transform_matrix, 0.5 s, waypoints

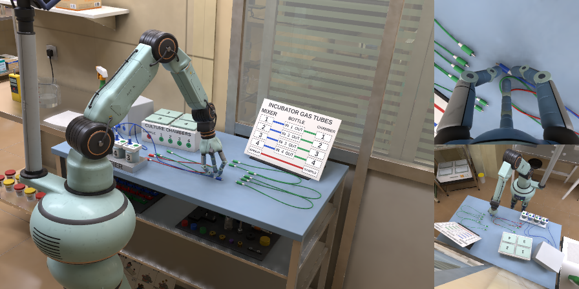R 451 -213 39, 2 -26 -97, -6 96 -26, 20, tips 0 -18 147, 15 9 146, -15 9 146. Base. Camera -963 -968 897, 80 43 -42, 49 -87 5
matrix: -0.998 -0.065 0.019 0.451 -0.067 0.964 -0.256 -0.213 -0.002 -0.257 -0.967 0.039; gripper: 0.020; thumb: 0.000 -0.018 0.147; index: 0.015 0.009 0.146; middle: -0.015 0.009 0.146
base: 0.000 0.000 0.000

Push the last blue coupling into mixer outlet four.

matrix: -0.997 -0.080 0.019 0.456 -0.082 0.964 -0.254 -0.219 0.002 -0.255 -0.967 0.022; index: 0.016 0.009 0.146
